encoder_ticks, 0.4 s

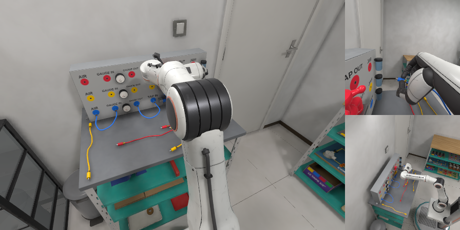R joints 5 21 88 -102 91 113, 681 -308 196, 37 -58 -73, -40 -81 43, 0, tips 25 51 154, 26 78 156, 9 64 89, -14 61 79, -31 60 72. Torso joints 357. Base. Head -23 38. Camera 21 122 586, 72 -31 -62, -40 -92 0
2107,2282,3055,891,3080,3335,0,25,51,154,26,78,156,9,64,89,-14,61,79,-31,60,72,357,0,0,2048,1781,2486

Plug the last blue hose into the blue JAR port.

2153,2374,3169,669,2939,3552,0,26,63,148,28,68,150,9,64,89,-14,62,79,-30,59,72,358,0,0,2048,1781,2486
